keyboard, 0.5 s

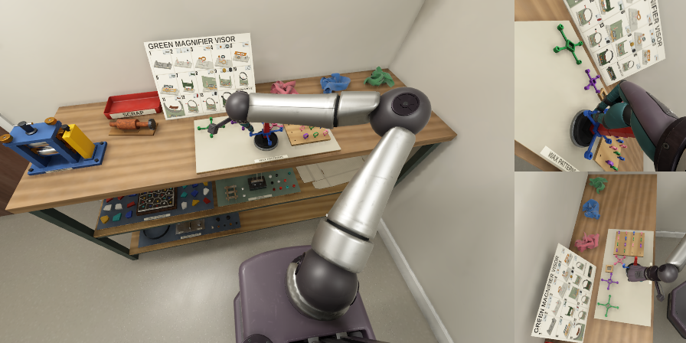R -25 542 579, 36 92 16, -38 -1 93, 0, tips 14 39 125, 18 49 125, 6 45 63, -10 43 56, -22 42 51. Base. Camera 642, 0 82 57, 100 0 0

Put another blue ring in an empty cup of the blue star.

> r14
